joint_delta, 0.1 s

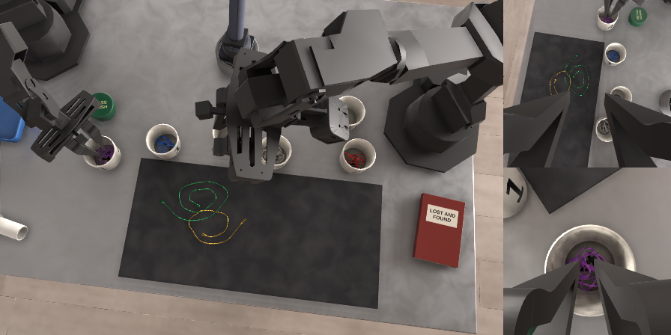R joints 39 -4 132 18 33 138, 301 -228 51, 14 33 -93, 92 -38 0, 12. L joints 55 10 56 10 90 159, 303 70 345, 9 -41 -91, -98 -22 0, 28. Camera 451 153 831, -23 -7 -97, -24 97 -1

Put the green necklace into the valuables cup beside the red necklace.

R479448492487554518507 L509499558490452502500
